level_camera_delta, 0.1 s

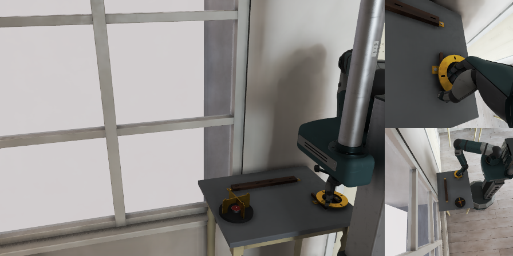R 550 838 1219, -20 94 -27, 37 33 87, 43, tips 15 18 124, 21 76 125, 4 76 125. Camera 863, 0 38 93, 100 1 0

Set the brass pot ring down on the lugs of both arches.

R500500500500500500480t500520499i500496500m500500500
